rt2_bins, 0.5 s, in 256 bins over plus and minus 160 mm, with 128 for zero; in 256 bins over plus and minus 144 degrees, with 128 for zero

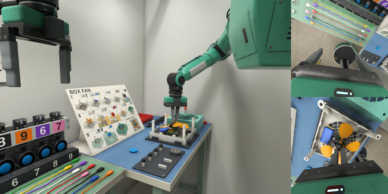R 347 -397 98, 0 0 -100, -91 -41 0, 8. L 529 228 322, 0 0 -100, 0 -100 0, 110. Base. Camera 228 511 336, 29 -95 -13, -96 -30 1

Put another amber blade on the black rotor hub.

0 128 128 119 128 128 128 254 128 128 128 128 128 128 0 128 128 128
